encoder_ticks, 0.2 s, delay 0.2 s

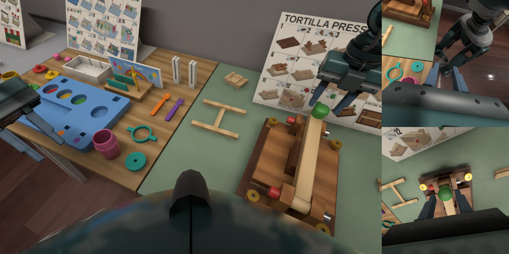R joints 97 66 -93 104 -87 92 68, 442 -334 171, 1 0 -100, -49 -87 0, 46. L joints 59 83 -57 115 135 -91 -86, 293 262 208, -37 -64 -67, -87 49 1, 31. Torso joints 375. Base. Head 0 51. Camera 106 0 497, 63 0 -78, 0 -100 0
3153,2800,984,3236,1062,3093,2817,46,2718,2990,1397,3360,3588,1011,1074,31,375,0,0,2048,2048,2627

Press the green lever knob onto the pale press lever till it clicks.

3188,2897,1017,3259,1082,3161,2747,46,2718,2990,1397,3360,3588,1011,1074,31,375,0,0,2048,2048,2627
